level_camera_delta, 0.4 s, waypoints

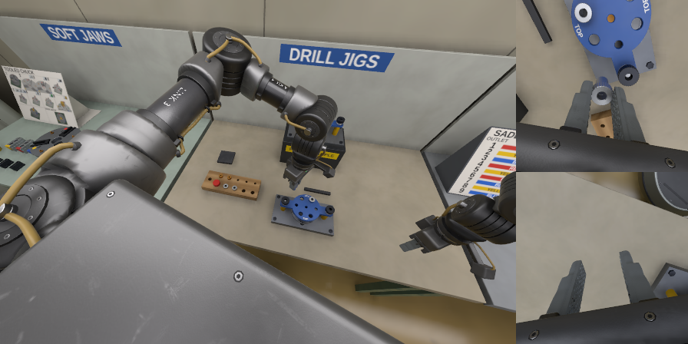R 457 539 127, 1 100 0, -95 1 -32, 40. L 136 533 335, 0 100 1, -72 1 -70, 22. Base. Head 28 54. Camera 710, 0 81 59, 100 0 0

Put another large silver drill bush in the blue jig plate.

R500500500 L542539488500500500478 B500500500
